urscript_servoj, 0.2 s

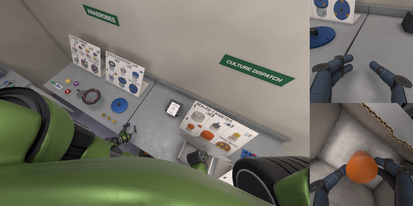R joints -12 -46 114 -43 -67 -83, 162 -272 872, 0 1 -100, -38 93 1, 51, tips 0 -35 145, 12 34 146, -12 33 146. L joints 72 -28 86 51 -102 -25, 300 246 868, 86 -10 -51, -14 -99 -4, 34, tips 0 26 145, 12 -25 147, -12 -25 147. Torso joints 803. Base. Camera 91 11 1789, 44 8 -89, 18 -98 0
servoj([-0.2118, -0.8112, 1.9962, -0.7483, -1.1651, -1.4421]) # right
rq_move(151) # right
set_thumb([0.000, -0.035, 0.145]) # right
set_index([0.012, 0.034, 0.146]) # right
set_middle([-0.012, 0.033, 0.146]) # right
servoj([1.2523, -0.4964, 1.5065, 0.8886, -1.7762, -0.4358]) # left
rq_move(186) # left
set_thumb([0.000, 0.026, 0.145]) # left
set_index([0.012, -0.025, 0.147]) # left
set_middle([-0.012, -0.025, 0.147]) # left
set_torso([0.803])
set_base([0.000, 0.000, 0.0000])

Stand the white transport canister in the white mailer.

servoj([-0.2101, -0.8112, 1.9960, -0.7481, -1.1640, -1.4435]) # right
rq_move(141) # right
set_thumb([0.000, -0.038, 0.145]) # right
set_index([0.012, 0.038, 0.146]) # right
set_middle([-0.012, 0.037, 0.146]) # right
